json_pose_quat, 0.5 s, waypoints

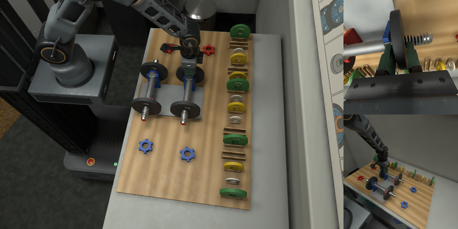R 507 59 133, -1 0 -100, 3 100 0, 24. Base. Camera 575 -585 1006, -12 45 -89, 99 12 -7
{"arm": {"position": [0.507, 0.059, 0.133], "rotation": [0.003, -0.016, -1.000, 0.000], "gripper": 0.024}, "base": [0.000, 0.000, 0.000]}

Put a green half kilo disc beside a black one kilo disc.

{"arm": {"position": [0.507, 0.059, 0.158], "rotation": [0.000, -0.012, -1.000, -0.002], "gripper": 0.025}}
